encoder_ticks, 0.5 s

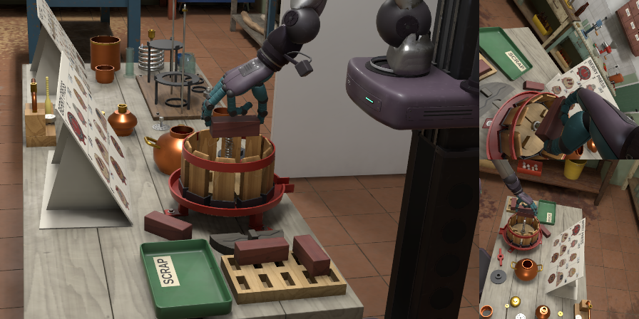R joints 16 24 34 136 69 -30 -74, 422 44 228, -2 -25 -97, 99 9 -5, 55, tips 15 1 124, 20 32 78, 2 109 125, -13 114 119, -30 108 100. Torso joints 772. Base. Camera 832 1543 799, -25 -89 -39, -97 24 6
2236,2317,2439,3592,2831,1707,1210,55,15,1,124,20,32,78,2,109,125,-13,114,119,-30,108,100,772,0,0,2048

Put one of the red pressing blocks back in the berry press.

2236,2570,2423,3572,2562,1534,1390,40,13,24,123,20,32,79,3,86,127,-13,114,119,-30,108,100,772,0,0,2048
